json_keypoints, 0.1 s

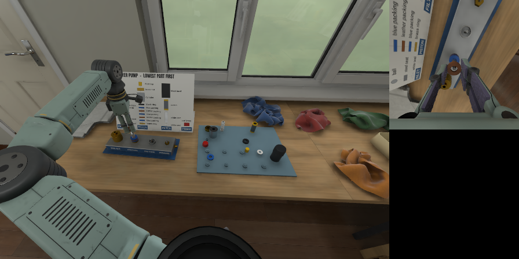R 657 406 865, 0 0 -100, -88 -47 0, 29. Base. Camera 236 18 1319, 70 16 -69, 22 -98 0
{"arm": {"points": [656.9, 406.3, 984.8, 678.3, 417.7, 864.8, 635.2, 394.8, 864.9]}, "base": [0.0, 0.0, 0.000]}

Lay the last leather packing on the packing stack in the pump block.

{"arm": {"points": [656.5, 406.1, 963.5, 673.3, 415.0, 843.5, 639.3, 396.9, 843.6]}}
